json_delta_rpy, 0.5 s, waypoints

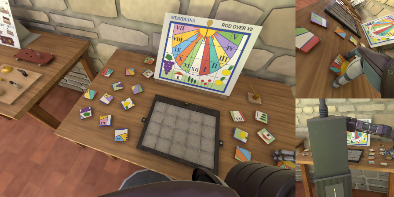R 94 -575 851, 1 1 -100, 79 62 1, 78, tips 13 -7 104, 19 82 106, 5 85 105, -8 34 55, -18 33 50. Base. Camera 119 -17 1432, 55 -10 -83, -19 -98 0

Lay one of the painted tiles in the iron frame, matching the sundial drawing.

{"arm": {"position": {"x": -1.4, "y": 0.7, "z": 1.2}, "rotation": {"roll": -0.5, "pitch": 0.3, "yaw": 0.8}, "grip": 0.77, "thumb": {"thumb_x": 0.1, "thumb_y": 9.9, "thumb_z": 0.2}, "index": {"index_x": 0.1, "index_y": 0.9, "index_z": -1.2}, "middle": {"middle_x": 0.0, "middle_y": -10.1, "middle_z": 0.0}, "ring": {"ring_x": 0.0, "ring_y": 0.0, "ring_z": -0.3}, "little": {"little_x": -0.5, "little_y": 0.3, "little_z": -0.7}}, "base": {"forward": 0.1, "left": -0.2, "turn_left": 0.0}}
